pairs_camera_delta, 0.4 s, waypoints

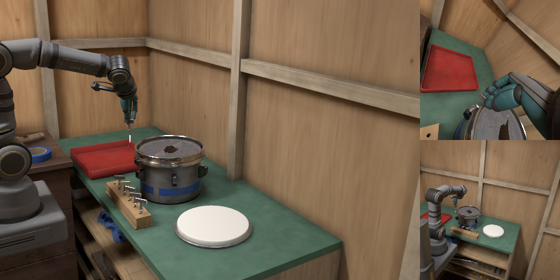R -259 -65 1363, -9 92 38, 25 -35 90, 1, tips 12 33 105, 20 47 106, 6 47 105. Base. Camera 618, 2 -95 -32

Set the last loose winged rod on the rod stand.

position x=-44 y=+104 z=-15 rotation rx=+0.3 ry=-13.4 rz=-4.2 grip=-1 thumb thumb_x=+2 thumb_y=+12 thumb_z=-4 index index_x=-1 index_y=-6 index_z=-2 middle middle_x=-1 middle_y=-6 middle_z=-3 | base forward=+0 left=+0 turn_left=+0.0
